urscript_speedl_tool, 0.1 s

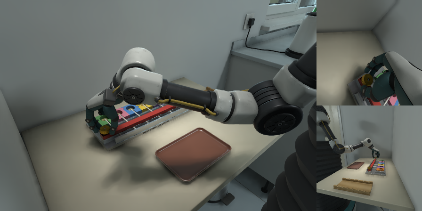R -144 367 456, 0 100 1, -95 0 32, 31, tips 15 24 124, 24 70 125, 6 70 126, -10 41 63, -21 39 57. Base. Camera 425, 1 53 85, 100 -2 0

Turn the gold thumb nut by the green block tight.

speedl(in_tool([0.000, 0.000, 0.000, -0.01, -0.01, -1.94]), a=5)
rq_move(174)
set_thumb([0.000, 0.000, 0.000])
set_index([0.000, 0.000, 0.000])
set_middle([0.000, 0.000, 0.000])
set_ring([0.000, 0.000, 0.000])
set_little([0.000, 0.000, 0.000])
set_base([0.000, 0.000, 0.00])
